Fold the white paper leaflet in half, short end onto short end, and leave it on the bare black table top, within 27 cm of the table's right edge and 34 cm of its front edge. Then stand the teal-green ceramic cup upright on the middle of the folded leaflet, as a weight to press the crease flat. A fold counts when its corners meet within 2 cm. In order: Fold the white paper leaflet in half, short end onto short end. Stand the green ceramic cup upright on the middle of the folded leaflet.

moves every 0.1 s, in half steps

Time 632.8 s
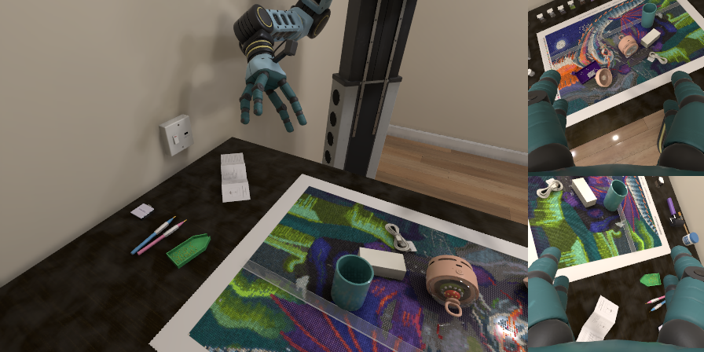C536 R502556386520566427430458442112t519434631i519566631m481566631r481434631e530522491 L629533357444567451443513581112t519566631i519434631m481434631r481566631e692519449

R500500502t500501500i500499500m500499500r500501500 L500498502
R495502505501496506500t500512500i500488500m500488500r500512500
R488508513502490516500
R479518522504480531500t500511500i500489500m500489500r500511500
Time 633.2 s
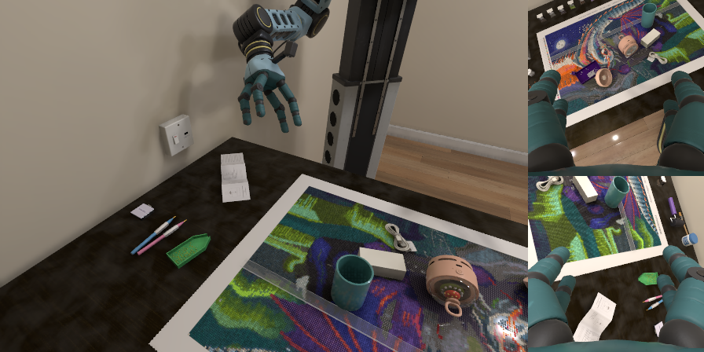C536 R500557387519567429435454440095t519445631i519556632m481556632r481444632e530522491 L629533357444567451443513582112t519566631i519434631m481434631r481566631e692519449

R468528532507470545500t500510499i500490499m500490499r500510499
R459536539507462557500t500511500i500490500m500490500r500510500
R454542545508458565500t500511500i500489500m500489500r500511500
R454548547512458566500t500511500i500489500m500489500r500511500
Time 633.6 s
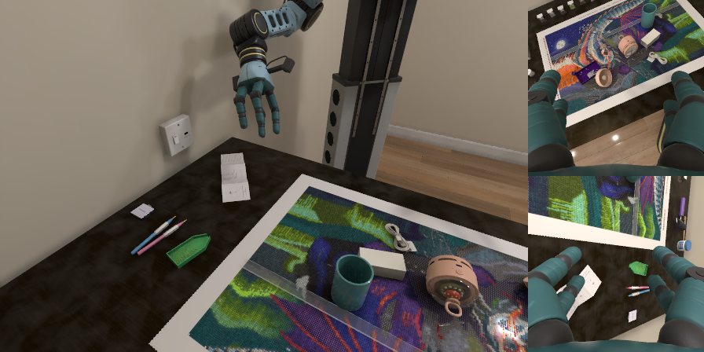C536 R493564393510575435468440426071t519457631i519545631m481545631r481455631e526517495 L629533357444567451444513582112t519566631i519434631m481434631r481566631e692519449

R454550549518458565500t500505500i500490500m500490500r500510500e486478518
R451558553531464560500t500505500i500496500m500496500r500504500e498498502
R447568558548474552500t500501500i500500499m500500499r500500499e492510487
R444576560559484547500t500507499i500491499m500491499r500509499
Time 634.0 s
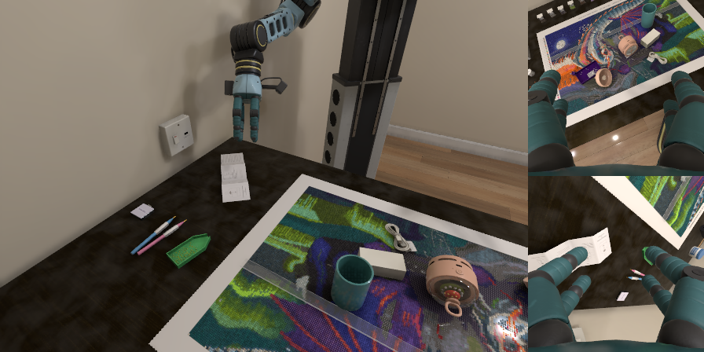C536 R484575403494587452505452412060t519463631i519539631m481539631r481461631e524516497 L629532357444567451443513581112t519566631i519434631m481434631r481566631e692519449

R444578562563490546500t500501500i500499500m500499500r500501500
R451570555558492539500t500507499i500489499m500489499r500511499 L500500502
R462556544547494532500t500498500i500501500m500501500r500499500
R477536527530498520500i500502500m500502500r500498500
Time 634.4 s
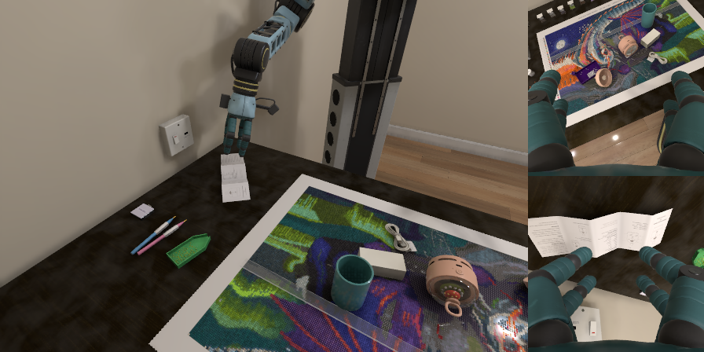C536 R475587412475595480517484403050t519467631i519532631m481532631r481468631e519518492 L629533357444567451443513581112t519566631i519434631m481434631r481566631e692519449

R488518515515500512500
hold
hold
R502498502
hold
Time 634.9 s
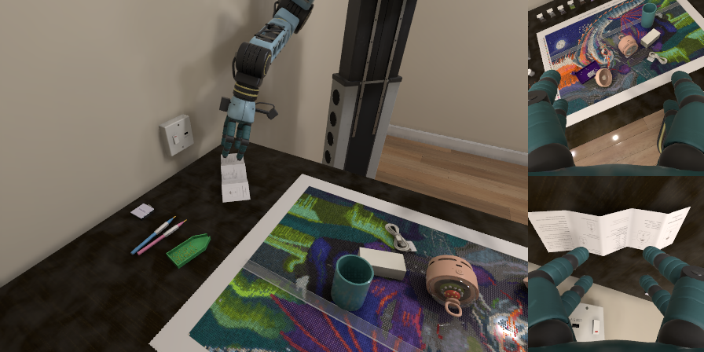C536 R474588413471594484518489402056t519464631i519536631m481536631r481464631e518519491 L629533357444567451443513581112t519566631i519434631m481434631r481566631e692519449

R500504502502500496500
R500512500505500491500
R498524496508500483500
R497536494513500475500
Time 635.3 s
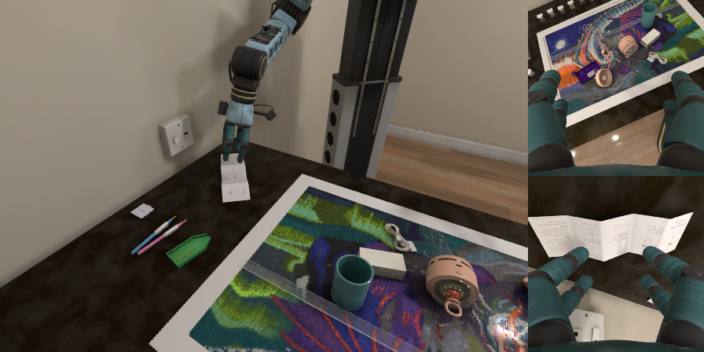C536 R475590413476596486517490402056t519464631i519536631m481536631r481464631e516519489 L629533357444567451443513581112t519566631i519434631m481434631r481566631e692519449

R495544489516500470500
R495550489518502466500
R497546490518502470500
R499542494513500477500
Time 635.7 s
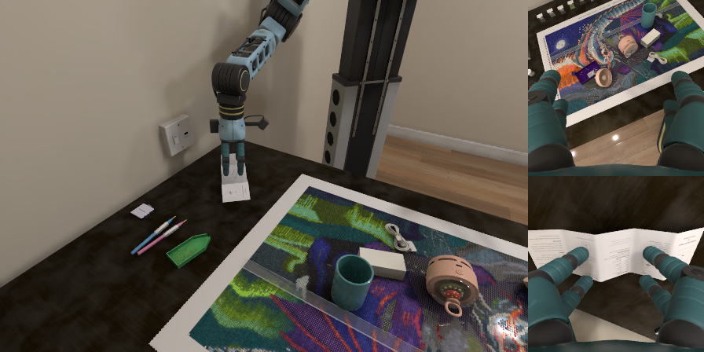C536 R474600411496600498515498401056t519464631i519536631m481536631r481464631e509522479 L629533357444567451443513581112t519566631i519434631m481434631r481566631e692519449

R500534498508500487500
R500530502
R502526502500500498500
R502522502
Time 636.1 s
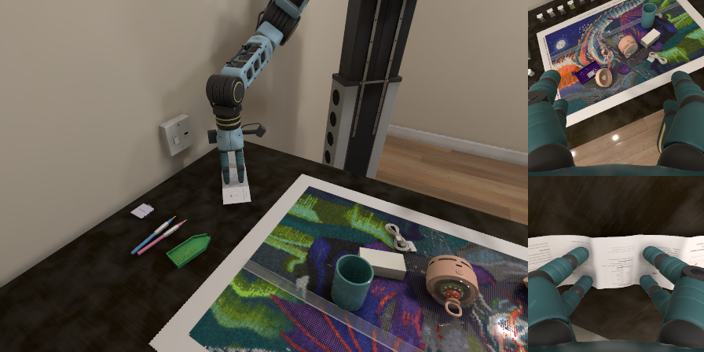C536 R474605411500600500515500401056t519464631i519536631m481536631r481464631e507524475 L629533357444567451443513581112t519566631i519434631m481434631r481566631e692519449

R502516502
hold
R500512502
Rt500500501
hold
Rt500502501i500499501m500499501r500502501
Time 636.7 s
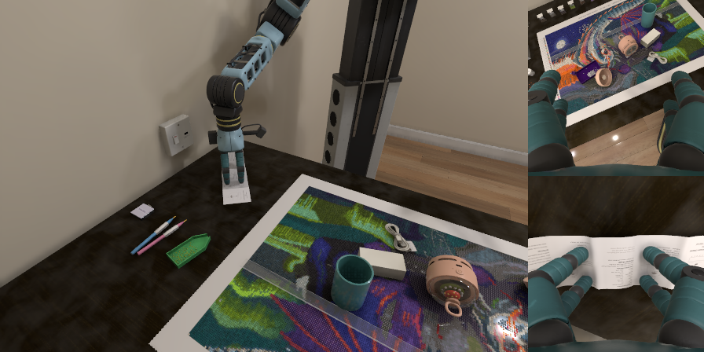C536 R474605411500600500515500401056t519464631i519536631m481536631r481464631e507524474 L629533357444567451443513581112t519566631i519434631m481434631r481566631e692519449

Rt500505500i500495500m500495500r500505500
R500510502
hold
Rt500505500i500495500m500495500r500505500
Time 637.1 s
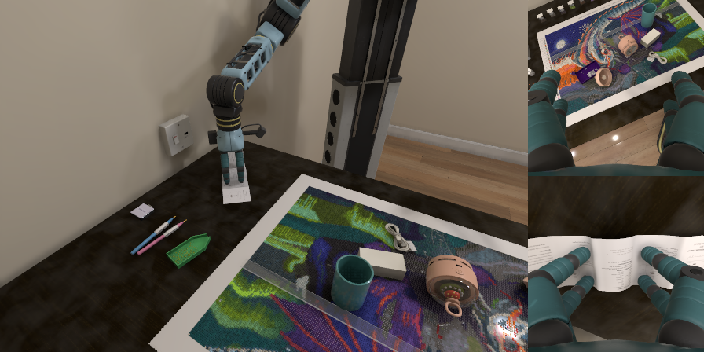C536 R474605411500600500515500401052t519466631i519534631m481534631r481466631e507524474 L629533357444567451443513581112t519566631i519434631m481434631r481566631e692519449

Rt500505500i500495500m500495500r500505500
Ri500500501m500500501
Rt500505500i500501500m500501500r500505500
Rt500505500r500505500
hold
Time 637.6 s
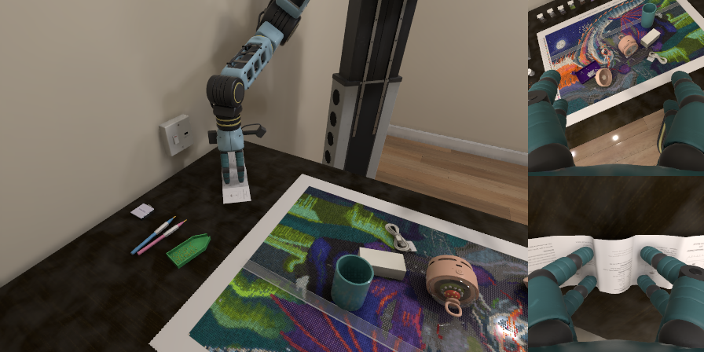C536 R474605411500600500515500401048t519470631i519534631m481534631r481469631e507524474 L629533357444567451443513581112t519566631i519434631m481434631r481566631e692519449

Rt500505499i500491499m500491499r500508499
Rt500514497i500476495m500476495r500522495
Rt500523493i500463487m500463487r500534487
Rt500523492i500464485m500464485r500534485
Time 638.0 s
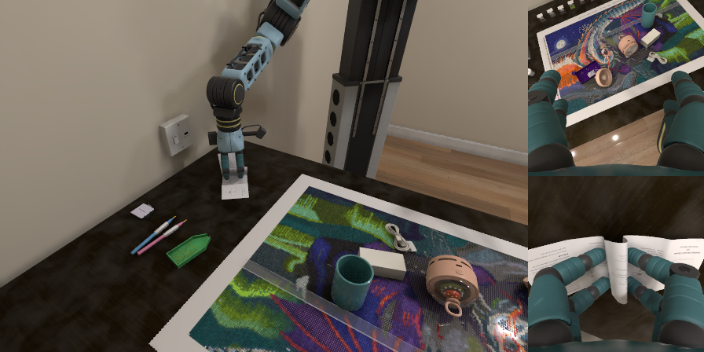C536 R474606411500600500515500401007t519487626i519510625m481509625r481492625e507524474 L629533357444567451443513581112t519566631i519434631m481434631r481566631e692519449

Rt500519493i500473487m500474487r500526487
R502500502t500513496i500484493m500480490r500520490
Rr500521490
Rt500514495i500483492m500478489r500521489
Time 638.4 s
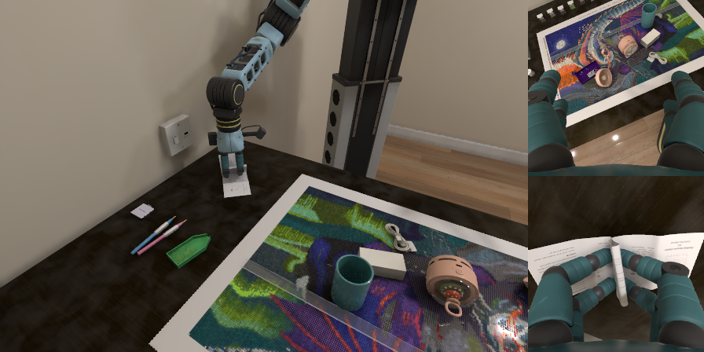C536 R474606411500600500515500401000t519490627i519505625m481509626r481493626e507524474 L629533357444567451443513581112t519566631i519434631m481434631r481566631e692519449

Rt500515494i500481490m500477488r500522487
Rm500476487r500523486
Rt500516492i500480488m500476486
Rm500476486r500525485
Rt500517492i500479488
R502492502502500500500m500475485
R502476502506500501500
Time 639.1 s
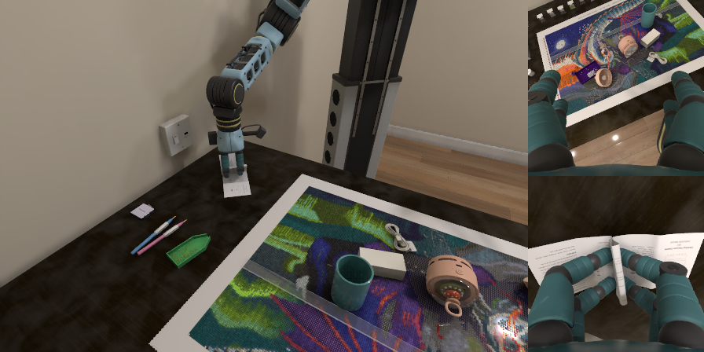C536 R474606411500600500515500401000t519491628i519505626m481509627r481493627e507524474 L629533357444567451443513582112t519566631i519434631m481434631r481566631e692519449

R499448508514500502500r500525484
R498420520520500504500t500518491i500478487r500526484
R496400534526500505500m500474485
R495392544530500504500i500478486m500474484
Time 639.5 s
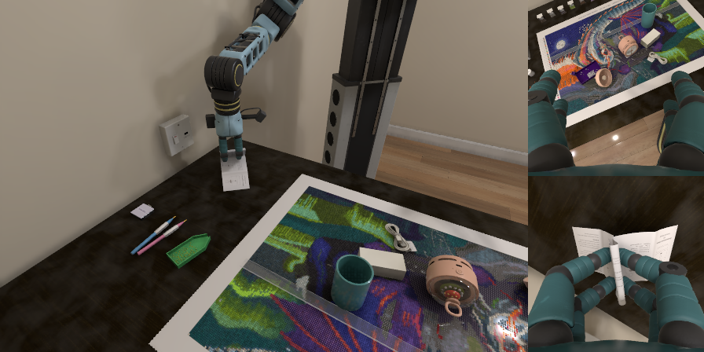C536 R474592414498599512515512402000t519491629i519505627m481508628r481493628e504521476 L629533357444567451443513582112t519566631i519434631m481434631r481566631e692519449

R495400542532500504500i500477486m500473484r500526483
R494414536532500504500t500519490m500473483
R499460512526500503500
R502518484r500527482
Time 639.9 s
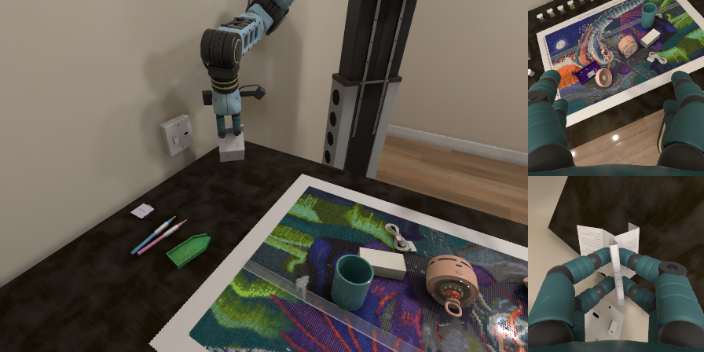C536 R473580419495596528515529405000t519491629i519505627m481508628r481493628e499517477 L629533357444567451443513581112t519566631i519434631m481434631r481566631e692519449

R507558455506500501500
R512568435496500500500
R513562425488500499500
R514558421484500498500
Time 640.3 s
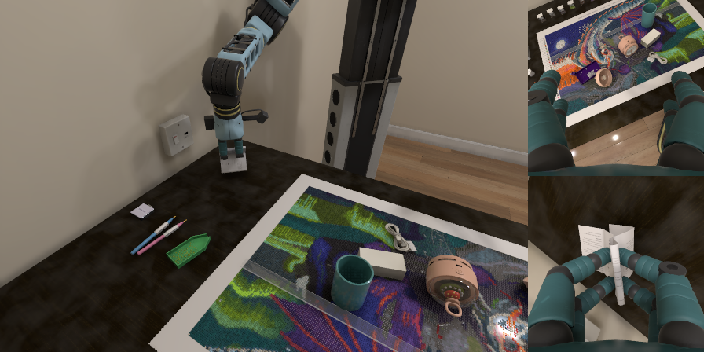C536 R475592408496596527515527405000t519491629i519505627m481508628r481493628e498521466 L629533357444567451443513581112t519566631i519434631m481434631r481566631e692519449

R512554435476500497500
R509550461466500496500
R504546486462500495500
R500540502464500496500
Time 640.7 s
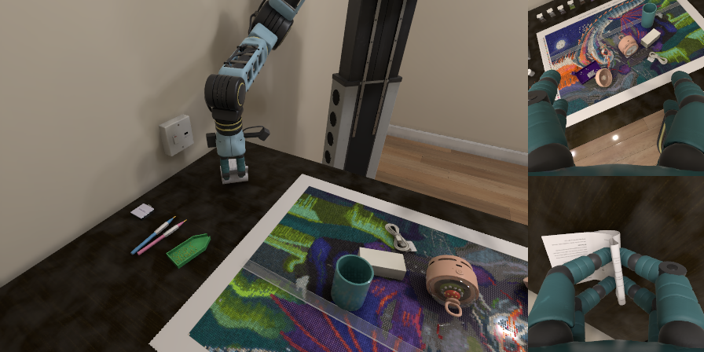C536 R476601400499600510515510402000t519491629i519505627m481508628r481493628e501524463 L629533357444567451443513582112t519566631i519434631m481434631r481566631e692519449

R499536506472500497500
R501532506
R502524504
hold
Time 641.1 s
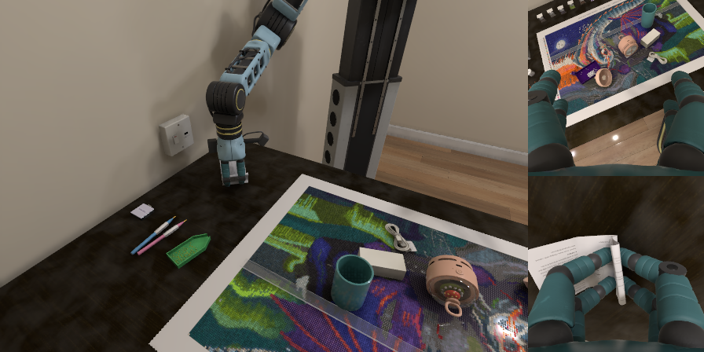C536 R476606400500600501515500401000t519491629i519505627m481508628r481493628e504525467 L629533357444567451443513582112t519566631i519434631m481434631r481566631e692519449

hold
hold
R500498504t500518490i500478486m500474484r500526483e508504503
R500488502t500503498i500493497m500489495r500510495
R500470498t500477503i500523505m500520504r500479504
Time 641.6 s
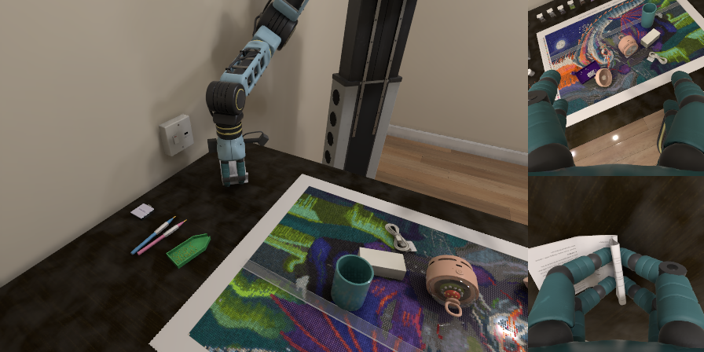C536 R476605401500600500515500401000t519491629i519505627m481508628r481493628e505525467 L629533357444567451443513581112t519566631i519434631m481434631r481566631e692519449

R503448490498500500500t500464503i500540505m500540503r500459503
R513428475498494502500t500463502i500546503m500545502r500454502
R527420459496486503500t500476499i500531500m500530499r500470499
R546432439493474505500i500515499m500513499
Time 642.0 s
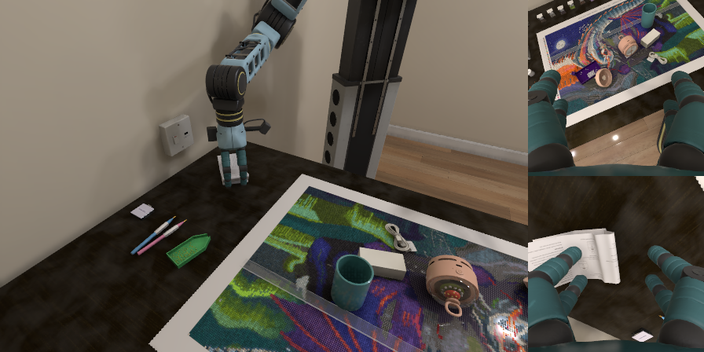C536 R478595397499600499518499402076t519453632i519546632m481547632r481453632e503524468 L629533357444567451443513581112t519566631i519434631m481434631r481566631e692519449

R559450425491464507500t500496499i500505499r500497499
R568466418491458509500t500499500i500501500
R571474416489456509500
R573478416489454509500m500499500
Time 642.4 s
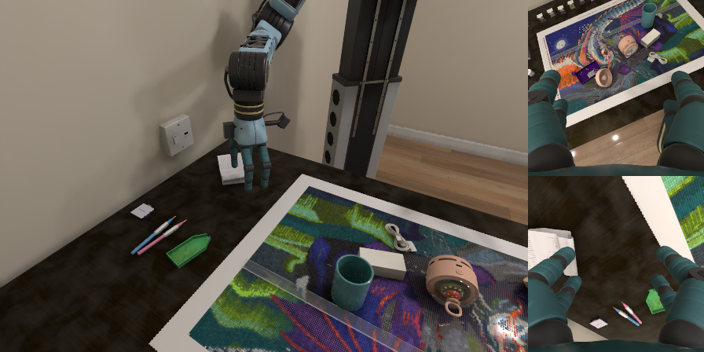C536 R488588383495600493540496409085t519450631i519550631m481551631r481450631e501525462 L629533357444567451443513581112t519566631i519434631m481434631r481566631e692519449

R573476414489454509500
R573476414489454509500
R573476416487456508500
R573478416487456508500
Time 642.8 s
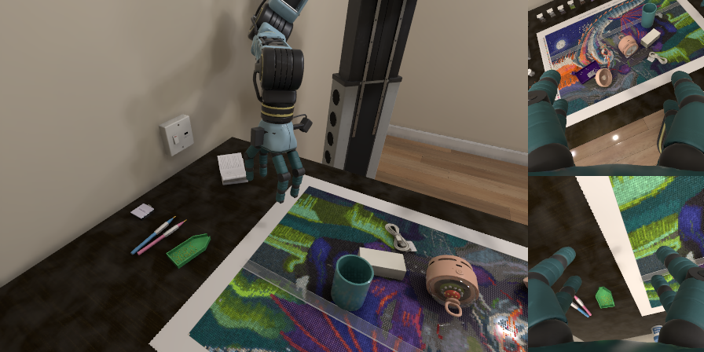C536 R501584368492599485564494423084t519450631i519550631m481550631r481450631e500525452 L629533357444567451443513581112t519566631i519434631m481434631r481566631e692519449

R573478416487454508500
R573476414489454509500
R573476414489454509500e519504430
R571476414489454511500
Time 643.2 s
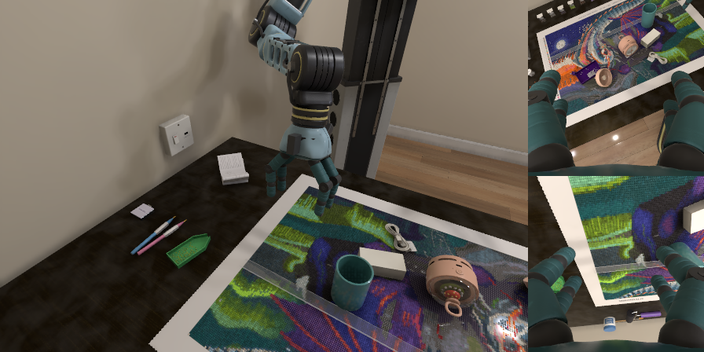C536 R514580352492597477583494444084t519450631i519550631m481550631r481450631e502526440 L629533357445567451443513581112t519566631i519434631m481434631r481566631e692519449

R571478416487454508500
R570480418487454508500
R566488419487456508500
R553506426489456509500
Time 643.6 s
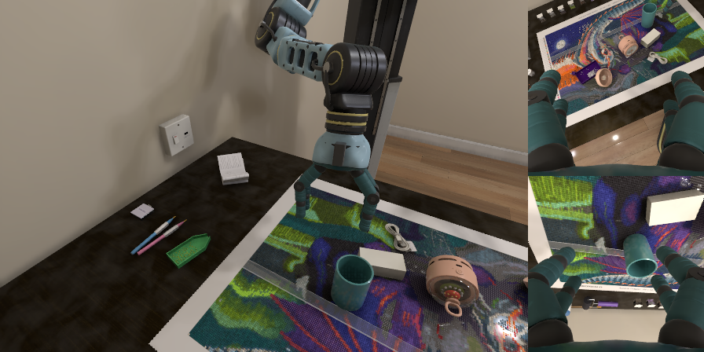C536 R526577337494595468595496469084t519450631i519550631m481550631r481450631e506525428 L629533357444567451443513581112t519566631i519434631m481434631r481566631e692519449

R540524436489458509500
R524536454491464507500
R512538471491474505500
R504526486494484501500
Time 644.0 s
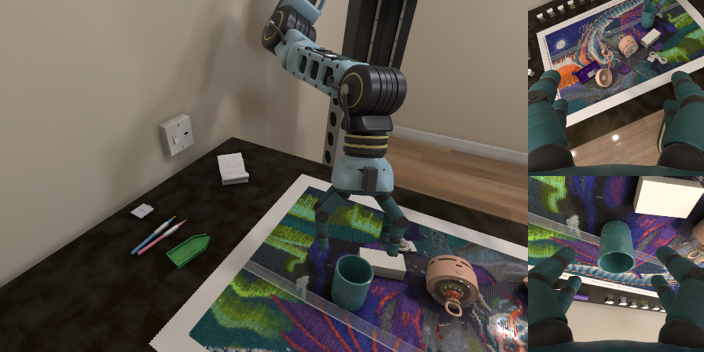C536 R531582327497593462600500491084t519450631i519550631m481550631r481450631e510524421 L629533357444567451443513581112t519566631i519434631m481434631r481566631e692519449

hold
hold
hold
hold
hold
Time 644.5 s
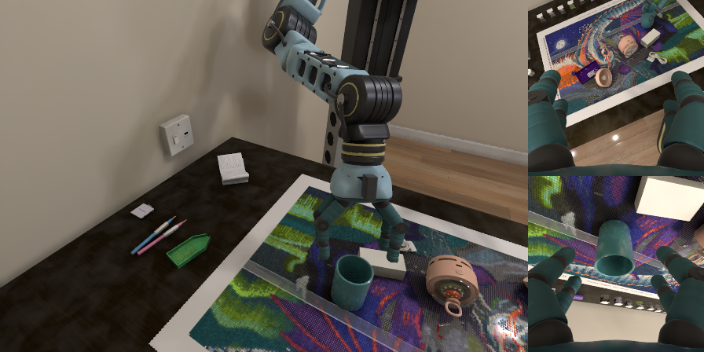C536 R531584327498592461600500494084t519450631i519550631m481550631r481450631e510524421 L629533357444567451443513581112t519566631i519434631m481434631r481566631e692519449

hold
R502498504
hold
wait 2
R497512496t500505500i500496500m500496500r500506500
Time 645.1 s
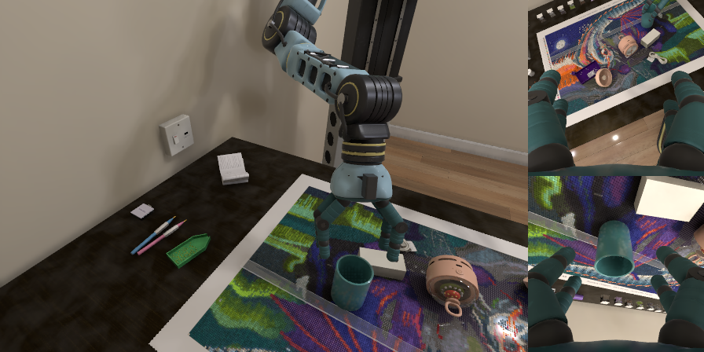C536 R531584327498592461600500494084t519450631i519550631m481550631r481450631e510524421 L629533357444567451443513582112t519566631i519434631m481434631r481566631e692519449

R493526487
R492542481t500505500i500496500m500496500r500506500
R495550477t500505500i500496500m500496500r500506500
R496550479t500505500i500495500m500496500r500506500
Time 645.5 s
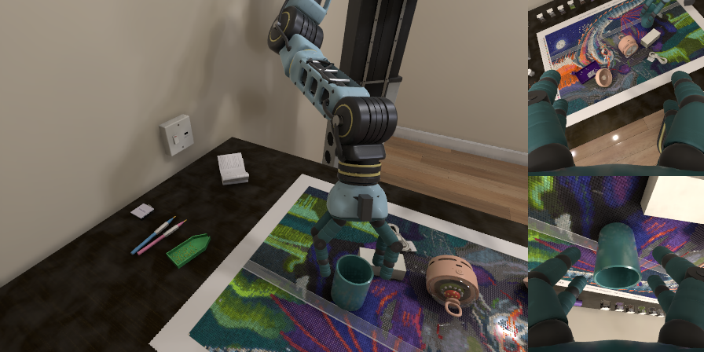C536 R530592323498592461600499494073t519456631i519545631m481545631r481457631e513524418 L629533357444567451443513581112t519566631i519434631m481434631r481566631e692519449

R498544484t500505500m500496500r500506500
R499528490t500505500i500495500m500495500r500506500
Rt500505500i500495500r500505500
Rt500505500i500495500m500495500r500505500
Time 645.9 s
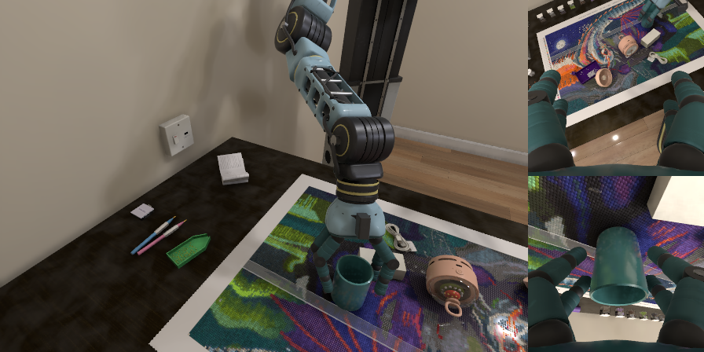C536 R530596321498592461600500494062t519462631i519540631m481541631r481464631e517524415 L629533357444567451443513581112t519566631i519434631m481434631r481566631e692519449

Rt500505500i500495500m500495500r500505500
Rt500505500i500495500m500495500r500505500
Rt500505500i500495500m500495500r500505500
Rt500505500i500495500m500495500r500505500
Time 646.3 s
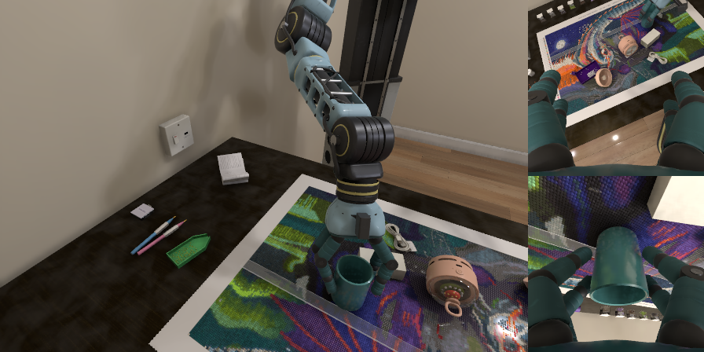C536 R530596321498592461600500494050t519468631i519535631m481535631r481469631e517524415 L629533357444567451443513581112t519566631i519434631m481434631r481566631e692519449

Rt500505500i500495500m500495500r500505500
Rt500505500i500495500m500495500r500505500
Rt500505500i500495500m500495500r500505500
Rt500502500i500500499m500495500r500499500
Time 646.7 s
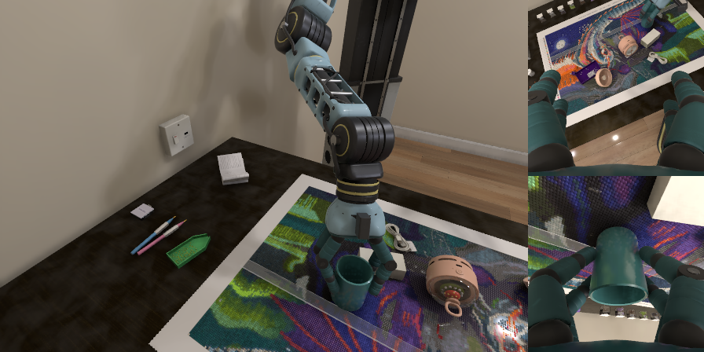C536 R530596321498592461600500494043t519473631i519532631m481531631r481472631e517524415 L629533357444567451443513581112t519566631i519434631m481434631r481566631e692519449

Rt500504499i500493499m500494499r500506499
Rt500510497i500483496m500484496r500515496
R500494502t500516495i500474493m500476493r500525492
R500478504t500516495i500474492m500475492r500525491
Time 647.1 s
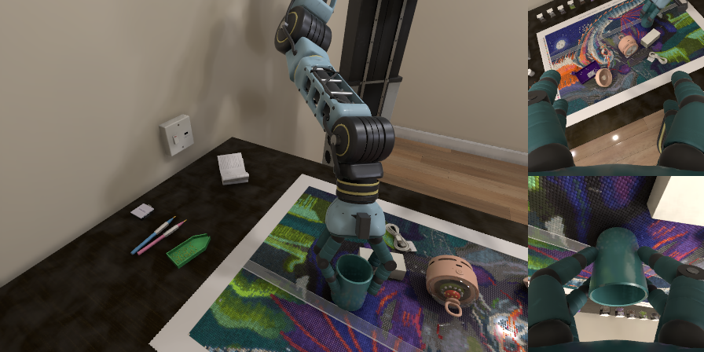C536 R530596321498592461600500494039t519475631i519530631m481529631r481474631e517524415 L629533357444567451443513581112t519566631i519434631m481434631r481566631e692519449

R497456508500502500500
R489436523500510500500r500523492
R477426542500522500500
R464424564502534498500
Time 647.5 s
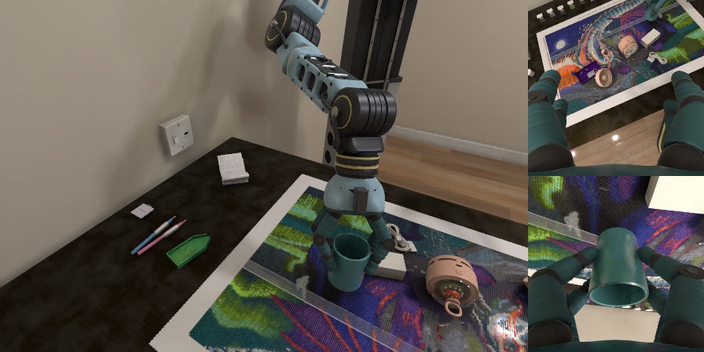C536 R527586325495592461599499486038t519475630i519529631m481529631r481475630e511524419 L629533357444567451444513582112t519566631i519434631m481434631r481566631e692519449

R454430579502542498500e458506563
R444444594502546498500e459506576
R437458605502546498500e460504584
R432470615504546498500
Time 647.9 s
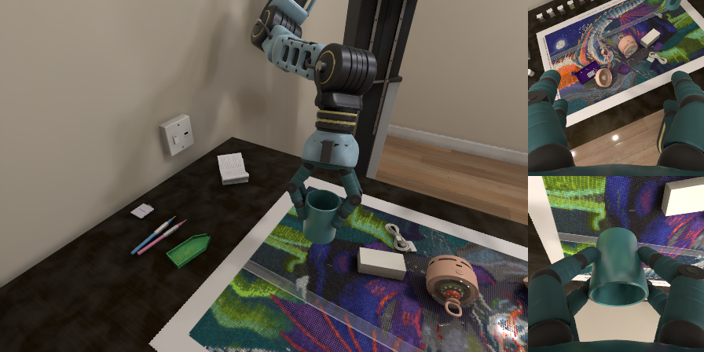C536 R519577339488592464593498464038t519475630i519529631m481529631r481475630e503525432 L629533357444567451444513582112t519566631i519434631m481434631r481566631e692519449

R429478618504546498500
R427486620504546500500
R427490622502548500500
R427490624504550500500
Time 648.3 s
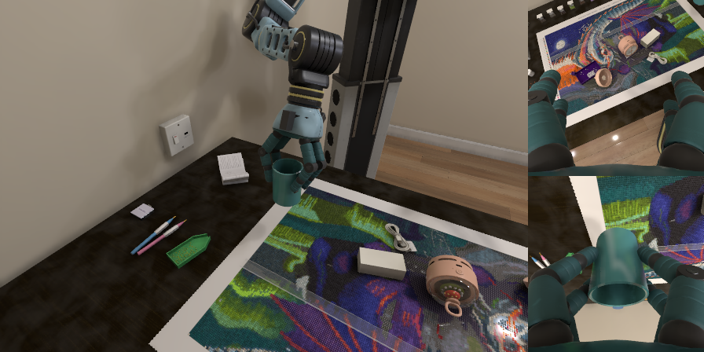C536 R505574362479593470578498438038t519475630i519529631m481529631r481475630e497523450 L629533357444567451444513582112t519566631i519434631m481434631r481566631e692519449

R427490624504550498500e504488603
R427490622504550498500
R427490622502550500500
R427490622504550500500
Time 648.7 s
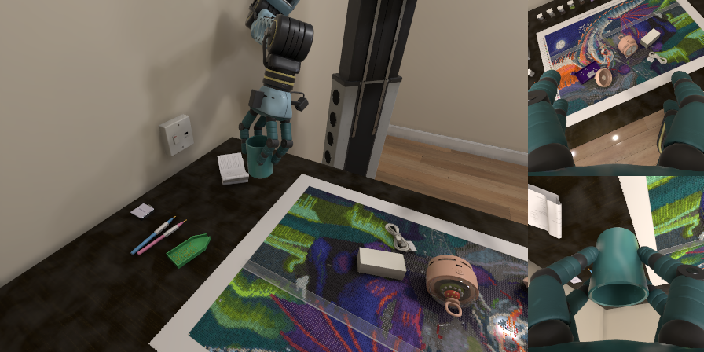C536 R492572382473594479557498418038t519475630i519529631m481529631r481475630e498521468 L629533357444567451444513582112t519566631i519434631m481434631r481566631e692519449

R427490624504550500500
R427492624504548498500
R429498620502546500500
R439518603502540500500
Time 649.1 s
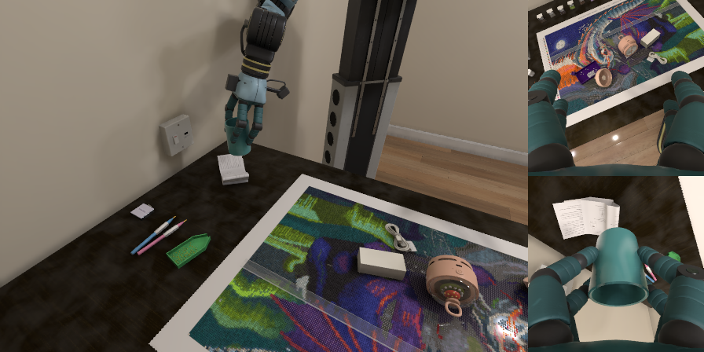C536 R479571403469594488532499405038t519475630i519529631m481529631r481475630e504516484 L629533357444567451444513582112t519566631i519434631m481434631r481566631e692519449

R452544581502534500500
R472570549
R487584525502510500500
R499584508
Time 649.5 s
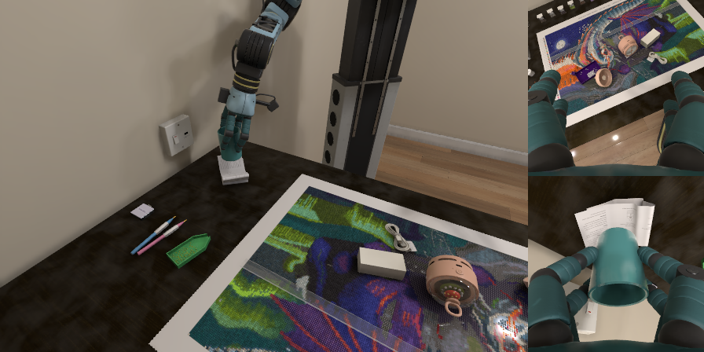C536 R474583411468595493521500402038t519475630i519529631m481529631r481475630e508516488 L629533357444567451443513582112t519566631i519434631m481434631r481566631e692519449

R502574502
R504556498
R502542496
R503534494
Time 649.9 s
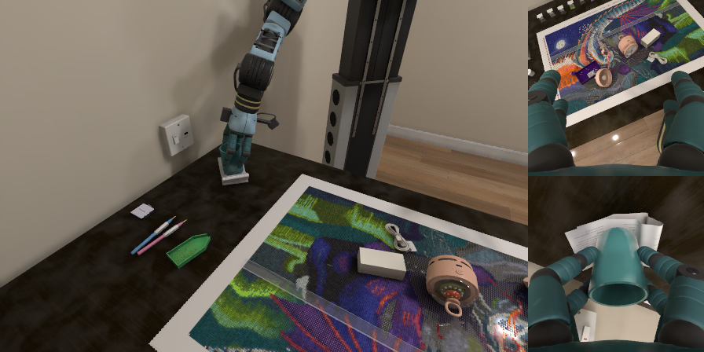C536 R474594410468595493520500402038t519475630i519529631m481529631r481475630e510519485 L629533357444567451443513581112t519566631i519434631m481434631r481566631e692519449

R502528496
R502518498
R502508500
hold
